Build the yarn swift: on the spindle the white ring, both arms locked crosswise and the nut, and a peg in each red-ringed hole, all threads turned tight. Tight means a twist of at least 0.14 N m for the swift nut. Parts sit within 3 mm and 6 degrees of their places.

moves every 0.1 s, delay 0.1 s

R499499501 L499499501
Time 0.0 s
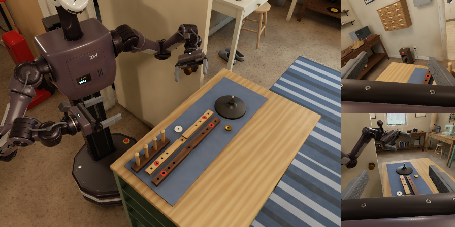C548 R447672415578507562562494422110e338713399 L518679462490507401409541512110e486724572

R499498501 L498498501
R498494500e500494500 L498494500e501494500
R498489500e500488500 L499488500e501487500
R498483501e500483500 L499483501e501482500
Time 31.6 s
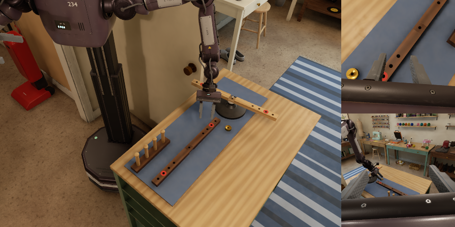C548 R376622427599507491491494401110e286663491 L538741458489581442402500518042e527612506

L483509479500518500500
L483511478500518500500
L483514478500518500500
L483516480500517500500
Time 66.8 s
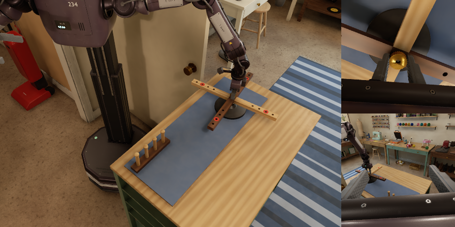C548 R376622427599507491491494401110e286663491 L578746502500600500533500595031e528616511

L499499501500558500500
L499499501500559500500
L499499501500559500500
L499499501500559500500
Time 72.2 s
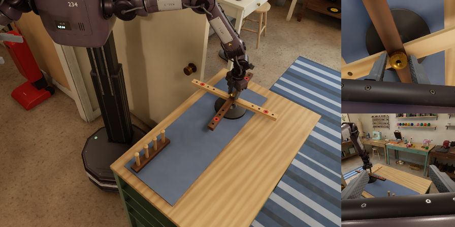C548 R376622427599507491491494401110e286663491 L578746502500600500559500419040e528616503

L499499501500444500500
L499499501500444500500
L499499501500443500500
L499499501500443500500
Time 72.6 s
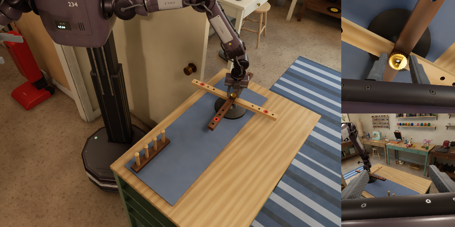C548 R376622427599507491491494401110e286663491 L578746502500600499600500492040e528616506

L499499501500444500500
L499499501500444500500
L499499501500443500500
L499499502500443500500
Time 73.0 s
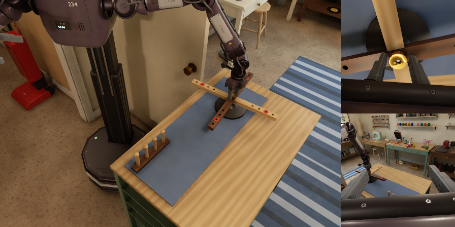C548 R376622427599507491491494401110e286663491 L578746502500600500571500570040e528615509

L500499502500447500460
L500499501500464500500
L499499501500483500500
L499499501500494500500
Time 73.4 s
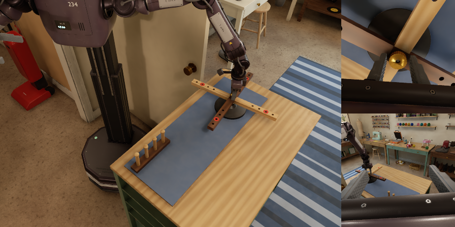C548 R376622427599507491491494401110e286663491 L578746502500600500514500599039e528616511

hold
hold
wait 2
L499499501500525500500
L499499501500549500500
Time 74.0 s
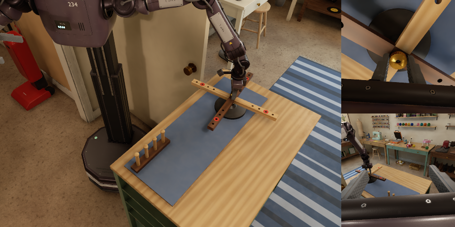C548 R376622427599507491491494401110e286663491 L578746502500600500511500599031e528616511

L499499502500557500500
L499499502500558500500
L499499501500559500500
L499499501500558500500
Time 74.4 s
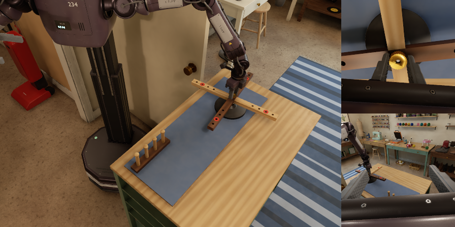C548 R376622427599507491491495401110e286663491 L578746502500600500579500561031e528616508

L499499501500558500500
L499499501500559500500
L499499501500559500500
L499499501500558500500
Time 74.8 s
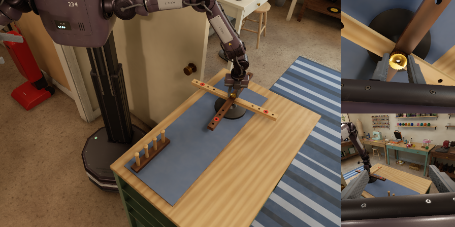C548 R376622427599507491491494401110e286663491 L578746502500600500597500477031e528616505

L499499501500558500500
L499499501500558500500
L499499501500558500500
L499499501500559500500
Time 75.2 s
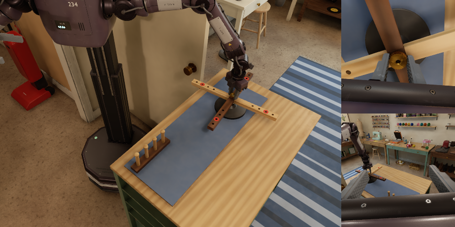C548 R376622427599507491491494401110e286663491 L578746502500600500534500406031e528616502

L499499501500559500500
L499499501500558500500
L499499501500558500500
L499499501500558500500
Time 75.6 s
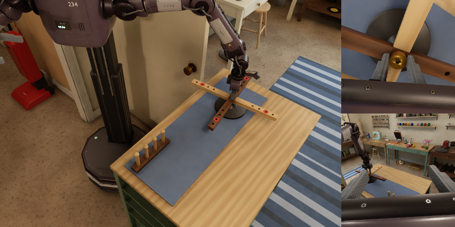C548 R376622427599507491491494401110e286663491 L578746502500600500459500409031e527616500

L499499501500558500500
L499499501500559500500
L499499501500559500500
L499499501500559500500
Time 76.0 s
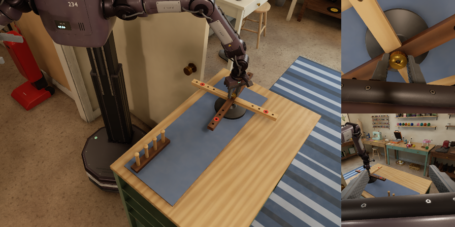C548 R376622427599507491491494401110e286663491 L578746502500600500403500474031e527617498

L499499501500558500500
L499499501500558500500
L499499501500558500500
L499499501500559500500
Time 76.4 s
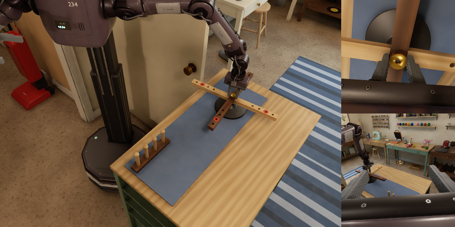C548 R376622427599507491491494401110e286663491 L578746502500600500419500558031e527618496

L499499501500558500500
L499499501500555500500
L499499501500544500500
L499499501500529500500
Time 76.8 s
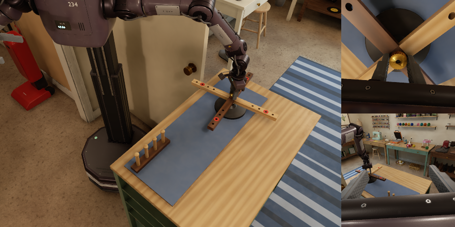C548 R376622427599507491491494401110e286663491 L578746502500600500492500600031e526619493

L499499501500515500500
hold
hold
L499499501500508500500
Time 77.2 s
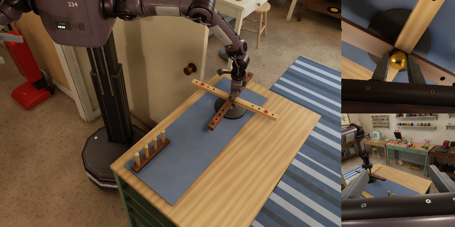C548 R376622427599507491491494401110e286663491 L578746502500600500519500598031e526620492

L499499501500513500500
L499499501500510500500
hold
hold
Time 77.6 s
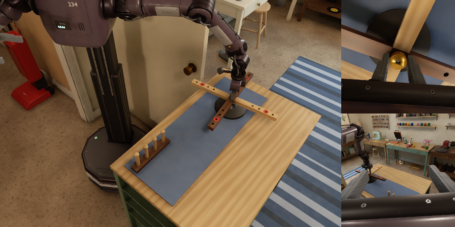C548 R376622427599507491491495401110e286663491 L578746502500600500530500595031e526620492

L500499501500500500515
hold
hold
hold
L498498501
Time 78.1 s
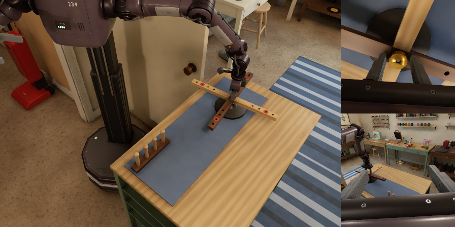C548 R376622427599507491491495401110e286663491 L579746502500600500531500595046e526620492

L498491501
L497483501
L490478498500499500500e492484482
L479477495500496501487e489481477
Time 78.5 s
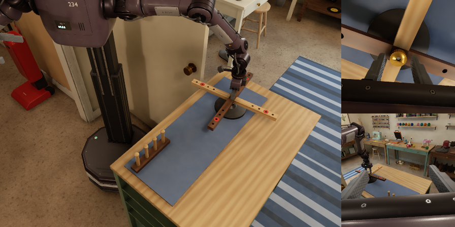C548 R376622427599507491491494401110e286663491 L578743502500600500531500595046e525618490

L464478490500487503500
L451482485501478506500
L443487482501471508500
L439491480500466510500
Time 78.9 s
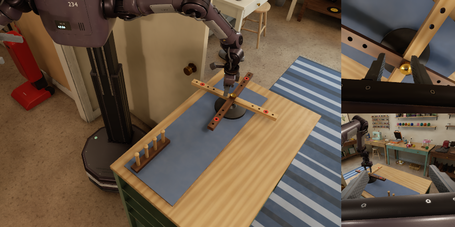C548 R376622427599507491491495401110e286663491 L564734497495600500513500599046e519607480

L439495478498462511500
L440498477496460511500
L442500476494460510500
L444502475493460510500
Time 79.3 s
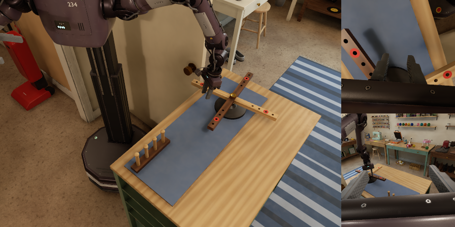C548 R376622427599507491491495401110e286663491 L537732488482598492458500591033e515596480

L446504473492460509500
L448506472491460507500
L449509471489459505500
L451512470489460504500
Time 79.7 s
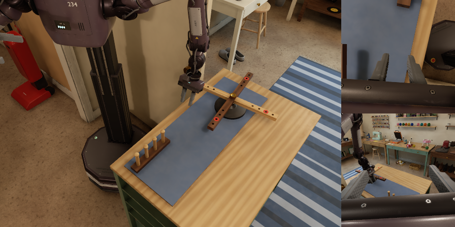C548 R376622427599507491491494401110e286663491 L511734474484592465410500543033e519597490

L454516468489461502500
L458520466489463500500
L466525464490466499500
L477528463492471498500
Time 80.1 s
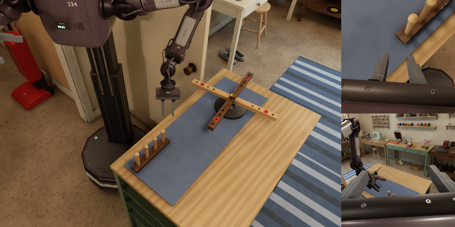C548 R376622427599507491491494401110e286663491 L493741461504586448400500492033e527614497

L490528465495479498500
L501526469497488498500
L508520474498494499500
L509514480
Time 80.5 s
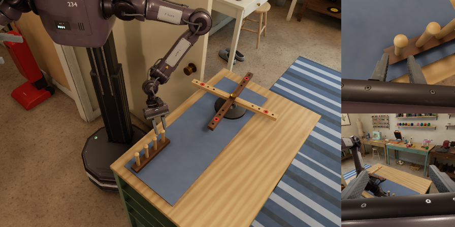C548 R376622427599507491491495401110e286663491 L488753445523581446408500461033e527642503

L507509487
L504505492
hold
hold
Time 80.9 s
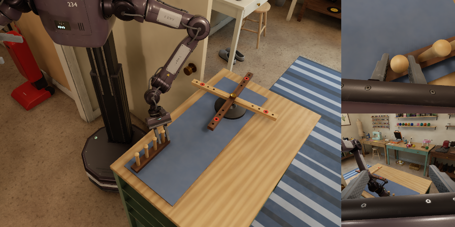C548 R376622427599507491491494401110e286663491 L491758438524580446409500459033e526647503

hold
L500499501500500500467
hold
hold
hold
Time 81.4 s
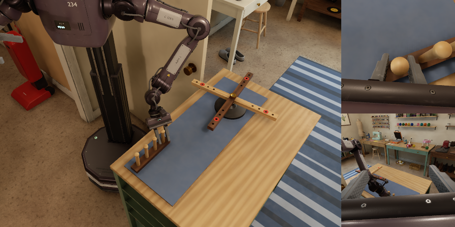C548 R376622427599507491491495401110e286663491 L491758438524580446409500459033e526647503

hold
hold
hold
hold
L499496501
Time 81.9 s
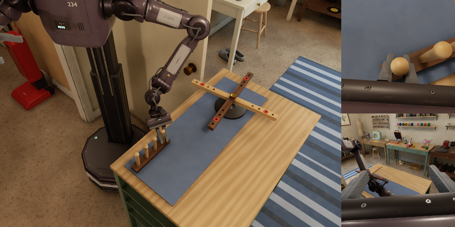C548 R376622427599507491491494401110e286663491 L491758438524580446409500459015e526647503

L499489501
L501480503
L504473505
L512471511500498500500
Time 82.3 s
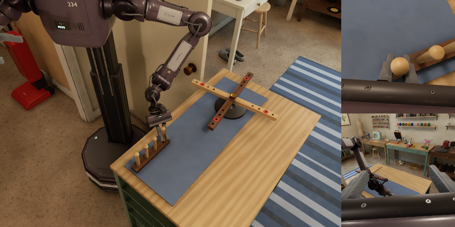C548 R376622427599507491491494401110e286663491 L492750439524580446409500459015e528638502

L523473521500495500500
L532476530500491500500
L538480534500489500500
L541484536500488499500
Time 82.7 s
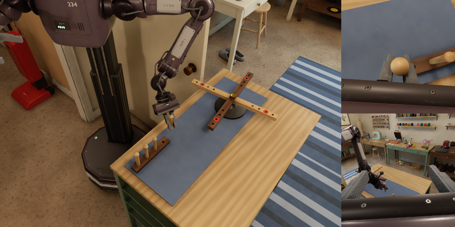C548 R376622427599507491491494401110e286663491 L503741448529581448413500450015e528623500

L541487536500487499500
L541489537500486500500
L542490537500485500500
L542491538500484499500
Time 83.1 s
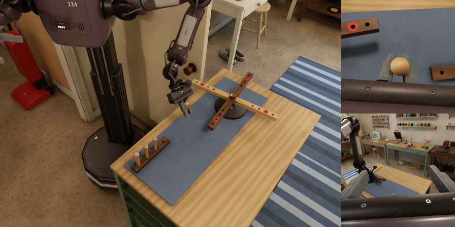C548 R376622427599507491491494401110e286663491 L521736463539581455425500434015e525607497

L542492538500484499500
L542493538500484500500
L541494539500484500500
L541495539500484500500
